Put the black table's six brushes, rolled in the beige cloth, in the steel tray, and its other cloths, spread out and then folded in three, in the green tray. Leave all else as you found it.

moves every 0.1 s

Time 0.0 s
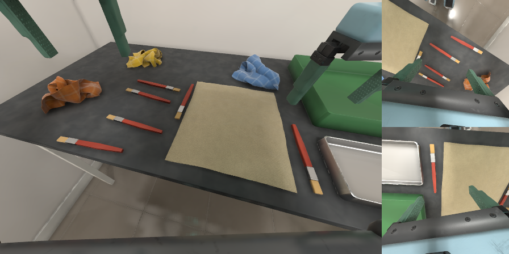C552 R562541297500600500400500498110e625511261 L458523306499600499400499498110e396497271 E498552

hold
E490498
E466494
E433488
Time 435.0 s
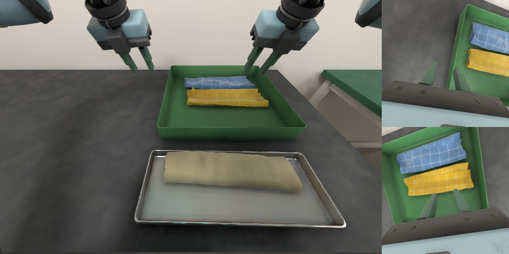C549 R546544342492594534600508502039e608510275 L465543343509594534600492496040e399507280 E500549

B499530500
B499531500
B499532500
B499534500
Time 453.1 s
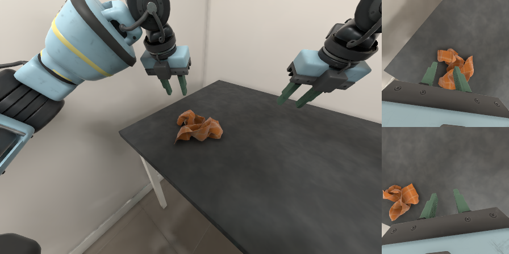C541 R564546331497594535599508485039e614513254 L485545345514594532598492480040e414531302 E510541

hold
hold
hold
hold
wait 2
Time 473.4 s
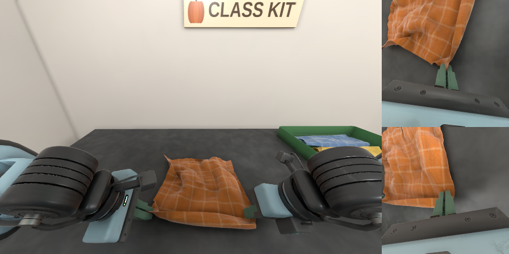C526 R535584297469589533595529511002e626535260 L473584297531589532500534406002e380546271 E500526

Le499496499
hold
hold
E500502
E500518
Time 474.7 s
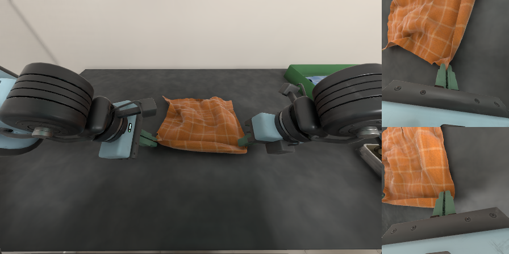C549 R535576300469589533595529510002e627527263 L474575301532589532499534406002e380536275 E500549

hold
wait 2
R502498499501500500500 L498499498501500500500
R503496497502500500500 L495499496
R504493495503500500500 L494498495502500500500
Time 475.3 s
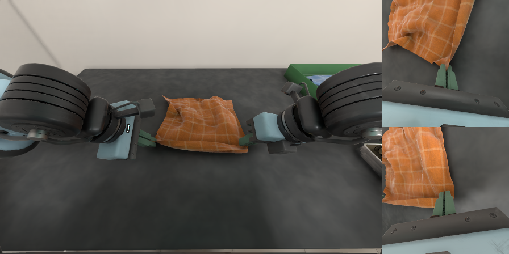C549 R535575299469589534595530511002e627527262 L473575300532589533499535406002e379536274 E500549

R504492495504500499511e505494493 L493497495503500501512
R505494495502501498500e502492495 L494497495501499502500
R503494495499501498516 L496497495499499502510
R502494497498501497500 L497498496497499502500
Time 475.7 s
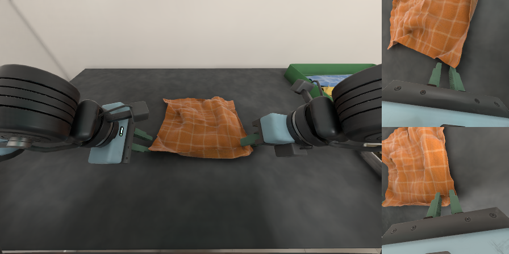C549 R537572297470588536595528510022e628524260 L471573298530589535499537407021e378535273 E500549

R502493498498500497509 L498499496497499502507
R502493498498501497500 L498500495497499503500
R502493499498501497509 L498499495497499503508
R501494499 L498499497
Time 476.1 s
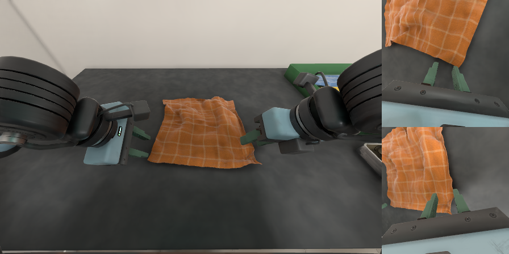C549 R538569296475591534597524508040e627521261 L470573296526592531500532405036e379534274 E500549

R501496499499500499500 L498500498499500501500
L499500499499500501500
hold
R500500501 L500500500
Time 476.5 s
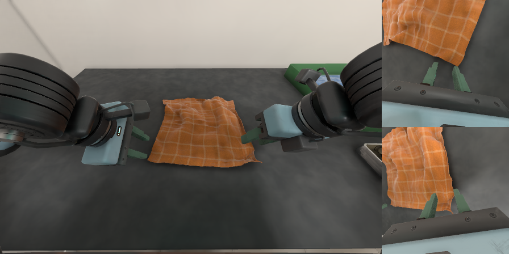C549 R538568296476591533597523508040e627521261 L469573295525592530499531405036e380533274 E500549

hold
R500499500499501499495 L499499500500500500497
R500497499497501498500 L497491503498499502500
R499494499495501496492 L494483507497499503497
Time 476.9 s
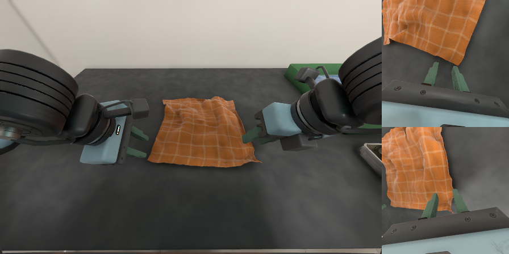C549 R538567296477592532597522507035e626520262 L469571296523593529500530405033e380532274 E500549

R499492498492502494500 L493479512496499504500
R498492498490501492497 L493479516495499505497
R497495498492495494500 L497485519495499504500
R497498498495489496500 L500492523495499503497e510494508
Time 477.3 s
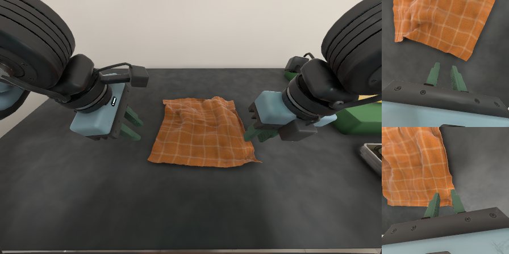C549 R537564295486597520599513506027e620516267 L466563302517596523499523403027e383528276 E500549

R498500499497486496500 L503496528495500503500e516493511
R497500499497485496495 L505496532495500503500
R497500499497484497500 L506497536496499502500
R497500498497483497497 L507498538496499502495
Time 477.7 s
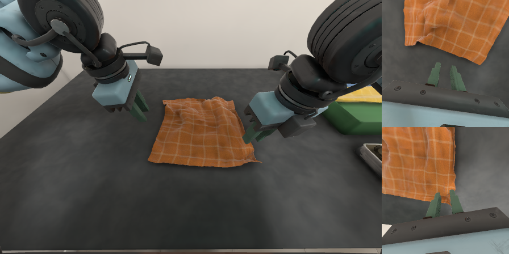C549 R536564295488599512596508528022e617516269 L468561316513598515499515401024e391526282 E500549

R498500498497483496500 L508498539496500503500
R498500498497484496500e493497505 L509497539496500503500
R498500499497485497500 L509498537497499502500
R499500499497486497495 L508498534498499502495
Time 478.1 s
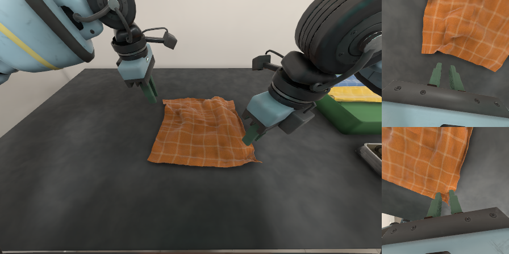C549 R535564294491599505586505551019e614515272 L472560333509599508499509400019e404525288 E500549

R499500499497488497500 L507498530498500501500
R498500499498491498500 L505499525498500501500
R499500500499494498500 L504500518
R500500500499496499500 L503499512500500501500
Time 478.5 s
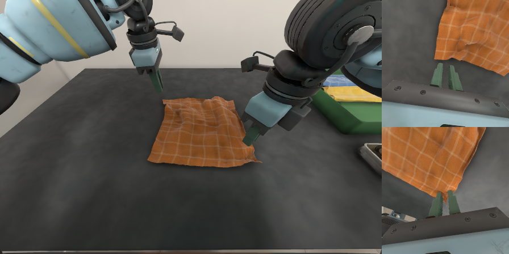C549 R534564294494600501578504562014e612516274 L475560344508600505499505400014e414524292 E500549

L501499506
R500500500500499500497 L500500501500500500497
hold
L500500500
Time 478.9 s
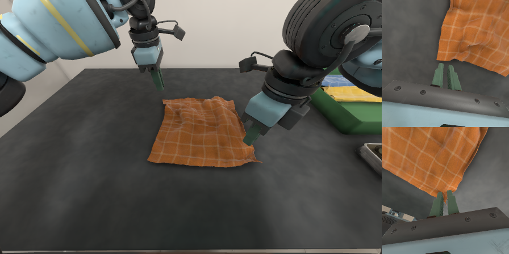C549 R534564294495600500577504564011e612516274 L475559345507600505499505400011e416524292 E500549

hold
hold
hold
R498504500500499499503 L503506500500500501503
R495509499500498498496 L507513501499500502496
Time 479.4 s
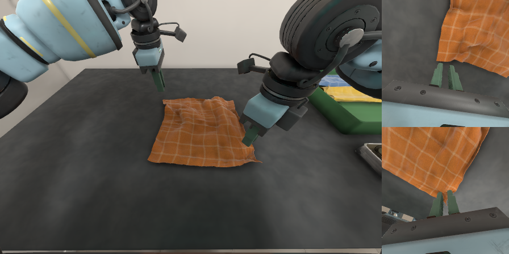C549 R534565294496600500576503565013e611516275 L476561345506600505499505400014e416524293 E500549

R493515500500496498500 L511522501497500503500
R492519500500495497494 L512526501497500504486
R493520500500496497500 L511526501497500504500
R494518500501497498500e494504506 L508523501498500503500
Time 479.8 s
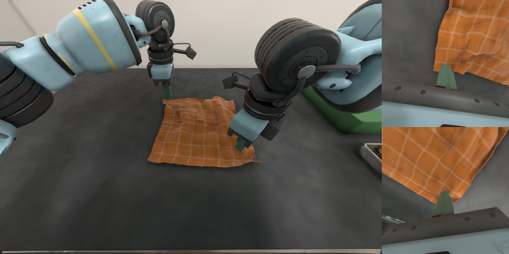C549 R531573294500600500572500570000e607519278 L481572346501600500499500400000e423528294 E500549

R497516500e497503503 L505519501
R499514500500499500500 L502515500
R500511500 L500511500
R500508500 L499507500
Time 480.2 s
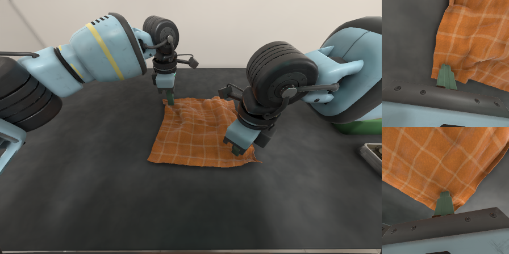C549 R530578294500600500571500571000e606520280 L482578346500600500499500400000e424532295 E500549

hold
hold
hold
L499503502
L498503504
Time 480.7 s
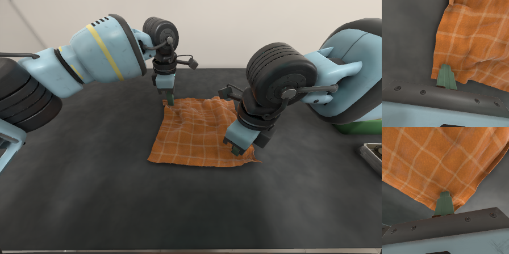C549 R530578294500600500571500571000e606521280 L481578346500600500499500400000e424532295 E500549

L496503507
L494503510
L493502511
L493502512
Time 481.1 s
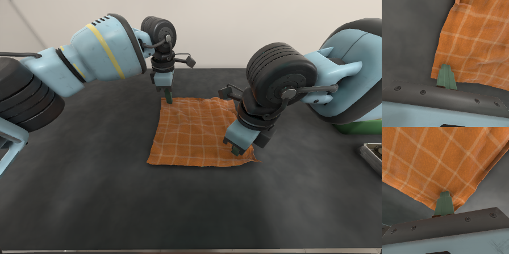C549 R530578294500600500571500571000e606521280 L479578350500600500499500400000e425532295 E500549

L494502511
L495502510
L495502509
L496502506
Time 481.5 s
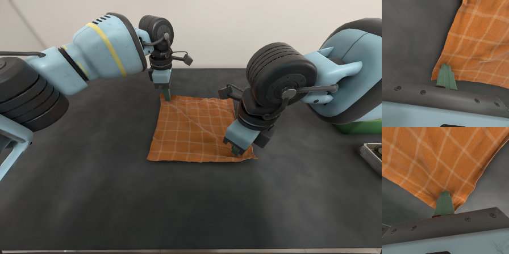C549 R530578294500600500571500571000e606521280 L477578354500600500499500400000e428532296 E500549

L497502504
hold
hold
hold
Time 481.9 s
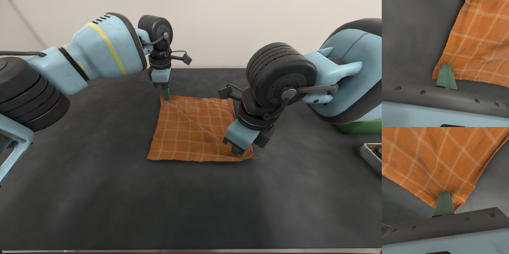C549 R530578294500600500571500571000e606521280 L477578354500600500499500400000e428532296 E500549

R501496501 L500499501
R501489501 L500494500
R501483502 L501489500
R501481503 L501487499500500500510
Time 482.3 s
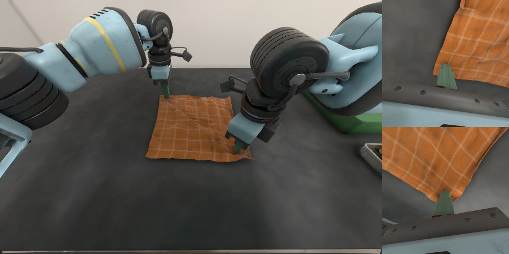C549 R530573294500600500571500571000e606519279 L477575354500600500499500400000e428531295 E500549

R501485507500499500500 L500489499500500500506
R501491512500496500500 L500492500500500500503
R501494520500492500500 L500493501
R502495526501489501500 L500493500501500499504
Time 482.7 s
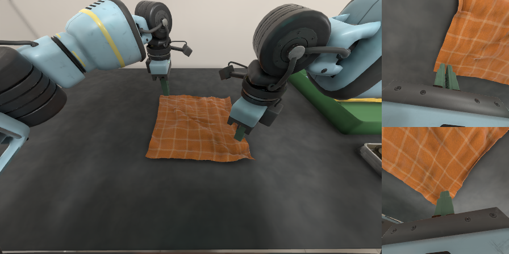C549 R531569301500600500565500576000e605518279 L477571354500600500499500400008e429528295 E500549

R503495531501487501500e495500503 L500493500
R503495536501485501500 L499493500501500499500
R502495540501483501500 L500494501501500499500
R503496542502481501500 L499495501501500499505
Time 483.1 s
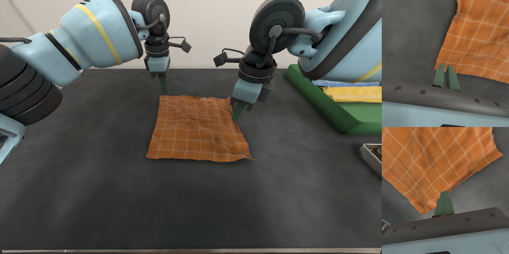C549 R532568318498600501544500590000e603520282 L477569355502600502499502400013e428528295 E500549

R503496542502481501500 L499494501501500498500
R503497541502481501500 L499494500
R502497539502482501500 L499496500
R502498537502483501500 L500497501500500499505
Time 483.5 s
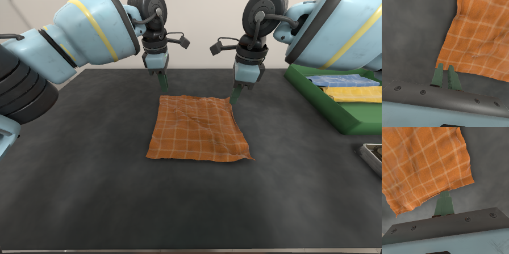C549 R534566336496600503518498598000e596522285 L476566355504600503499503400018e427527295 E500549

R502498532501485500500 L500497501
R502498526501488500500 L500497500501500499500
R501499518501492501500 L500498500
R501499512501495501500
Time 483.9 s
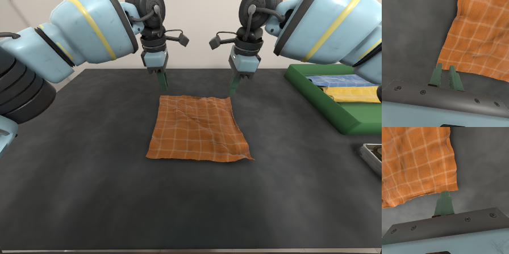C549 R535566346495600503502497600000e590523288 L476565355505600504499504400018e426526295 E500549

R501500506501497500500
R500500502 L500500500500500500503
Re499495500
hold
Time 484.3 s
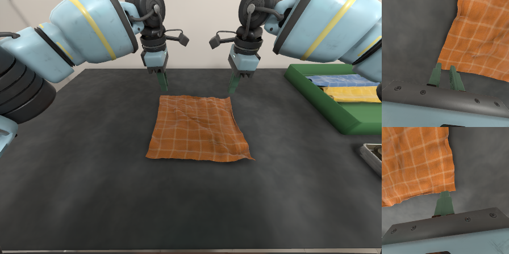C549 R535565347495600503500497600000e589522288 L476565355505600503499504400021e426526294 E500549

hold
hold
L500500493500500500496
R499501500 L500500485500500500493
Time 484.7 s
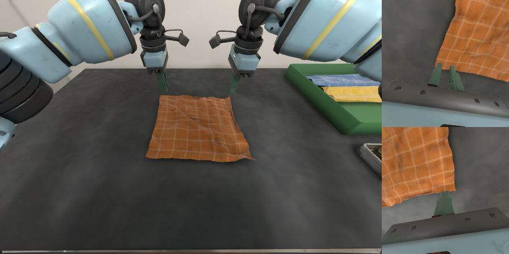C549 R535565347495600503500497600000e589522288 L476565354505600504499504400019e425526294 E500549

R498501500499500499500 L500501476
R497502500 L501501467499500500496e476498495
R497502500499500498500 L501501458
R498502500 L501501452499500501500
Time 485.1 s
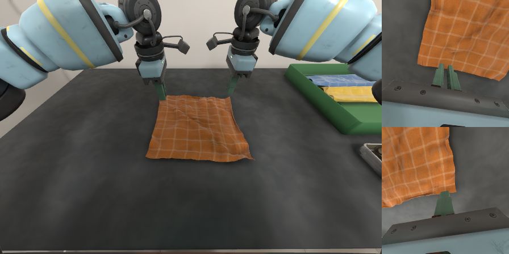C549 R534566347497600502500498600000e587522289 L477565340505600503499503400010e414526292 E500549

R497503500499500498500 L501502448498500501500
R496504500 L502502448498500501497
R496504501499500499500 L502502450498500501500
R497504501499500499500 L502503454498500501495
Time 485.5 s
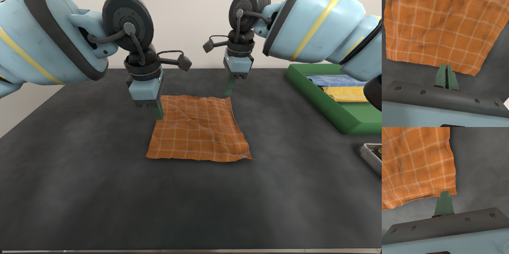C549 R532568347499600500500500600000e584522290 L477566315503600502499502400000e405527289 E500549

R497505500 L502503461e493496496
R497506500500500499500 L501504469498500501500
R498508500 L502507476
R498511500 L502512483499500501500
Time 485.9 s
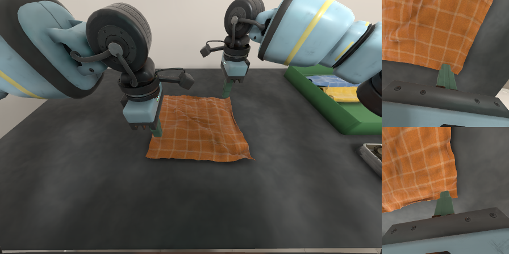C549 R531571347500600500500500600000e583523291 L478569302502600500499500400000e402526288 E500549

R499513500 L502515488
R499514500 L501516492500500501500
R499514500 L500516495
R499513500 L500514499
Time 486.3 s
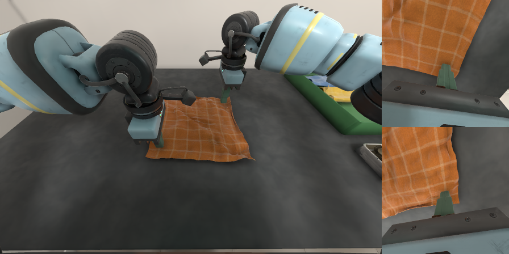C549 R530577347500600500500500600000e584526291 L478576299500600500499500400000e402529288 E500549

R500510501 L500510500
R500507501 L500507500
R500504500 L500504500
hold
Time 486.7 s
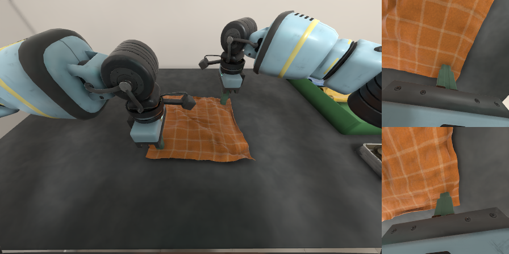C549 R530579347500600500500500600000e584528291 L478578299500600500499500400000e402531289 E500549

hold
R502502501
R503502503
R506502506
R507502508
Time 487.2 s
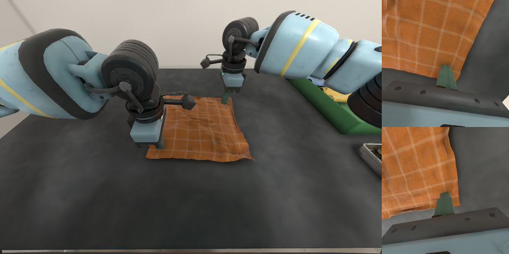C549 R532579349500600500500500600000e584528291 L478578299500600500499500400000e402531289 E500549

R509502509
R510502510
R509502510
R508502509
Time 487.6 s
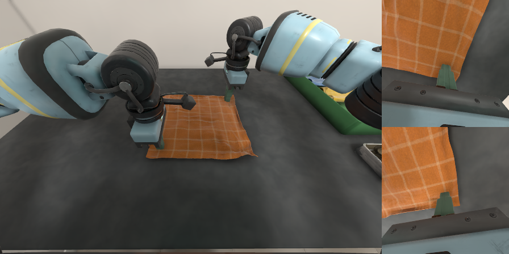C549 R536579353500600500500500600000e583528292 L478578299500600500499500400000e402531289 E500549

R507502507
R505502505
hold
hold
hold
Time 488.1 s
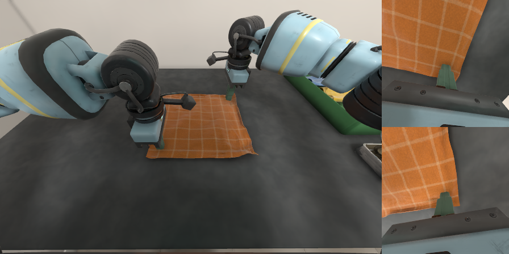C549 R537579354500600500500500600000e582529292 L478578299500600500499500400000e402531289 E500549

R501497500 L500496501
R501492500 L500489501
R501487500 L501483502
R500485499500500500510 L500482503500500500510
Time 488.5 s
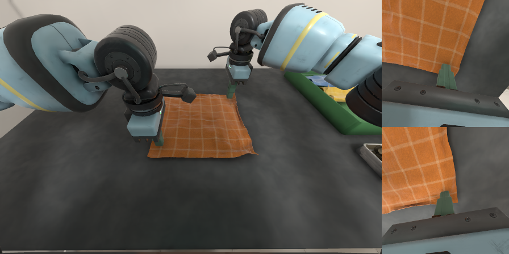C549 R538575354500600500500500600000e582527291 L478573299500600500499500400000e402529288 E500549

R500486499500500500507 L500486508500500500507
R500489500500500500508 L499490515500500500510
R501492501500500501500 L499492525
R501492501500500501508 L499493534501500499510
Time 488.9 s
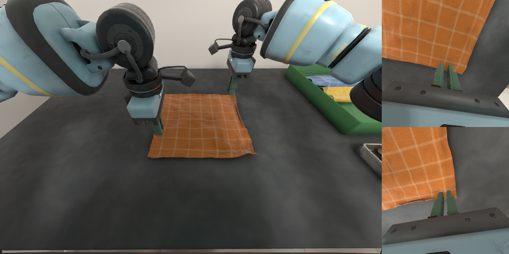C549 R538571354499600500500500600009e582525291 L478569306500600500499500400010e404527289 E500549

R501492501501500501500 L498493541e506497502
R501492500501500501505 L497494546501500499505e509497503
R501493500501500502500 L497494550502500499500e514498505
R501493501501500502505 L497495552502500499505e518498506
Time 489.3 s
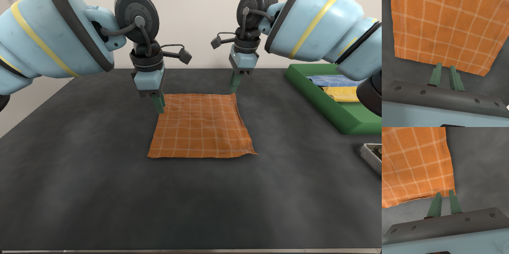C549 R538567354497600502500498600024e583523290 L477566329503600502499502400025e408526290 E500549

R501494501 L498496551501500498500
R501495501501500501505 L498496548501500498504
R501496500 L498497542502500499500
R501496500501500501505 L498498536502500500505
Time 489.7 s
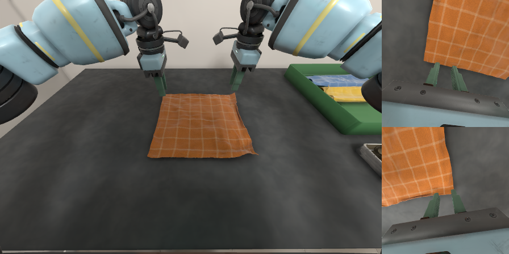C549 R539565355496600503500497600034e584522290 L476564348505600502499502400034e419525293 E500549

L499498526
R500499501500500501500 L499499517501500499500
L500500508
L500500503
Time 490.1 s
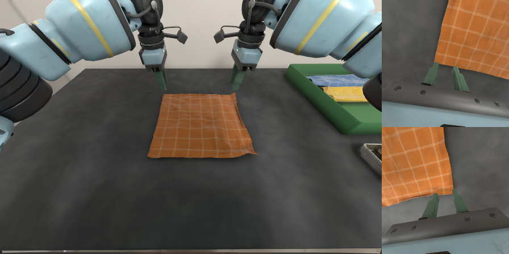C549 R539564355495600503500497600034e584522290 L476564355506600503499503400034e425525294 E500549

hold
hold
R500505500500500499500 L501505501500500501503
R499510500499500498503 L501510502499500502500
R499516500498500498500 L502516504498500503500
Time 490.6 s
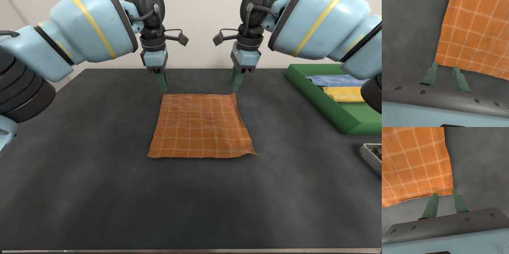C549 R539567355496600503500497600037e584523290 L476566355504600503499503400037e427526295 E500549

R499520500498500497500 L502520505497500503500
R499520500498500497500 L503521504497500503500
R499518500498500498500 L502518503
R500516500 L501515502500500501503
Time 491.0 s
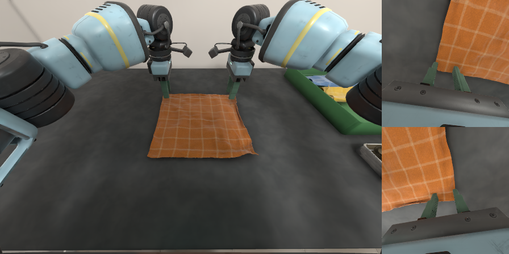C549 R538575355500600500500501600037e582527291 L477574357500600499499499400037e432530295 E500549

R500513500500500500503 L500513501
R500510500 L500510500
R500508500 L499507500
hold
